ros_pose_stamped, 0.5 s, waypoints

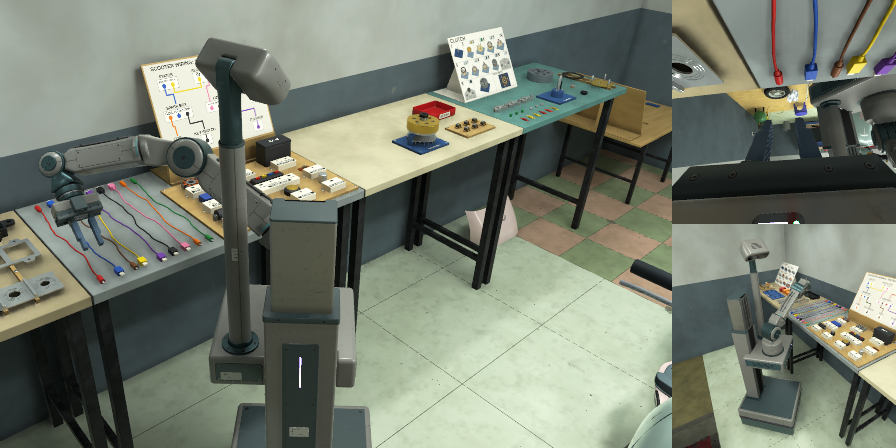R 88 535 950, -58 -49 -65, 64 -77 0, 28. Base. Camera -1247 -33 1808, 86 -2 -50, 0 -100 4
pose: {position: {x: 0.0883, y: 0.5348, z: 0.9495}, orientation: {x: 0.854, y: 0.307, z: -0.394, w: 0.144}}
gripper: {position: 0.0280}
base: {forward: 0.0000, left: 0.0000, turn_left: 0.000}

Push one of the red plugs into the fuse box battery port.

pose: {position: {x: 0.0883, y: 0.5354, z: 0.9091}, orientation: {x: 0.854, y: 0.307, z: -0.394, w: 0.144}}
base: {forward: 0.0003, left: 0.0000, turn_left: 0.000}
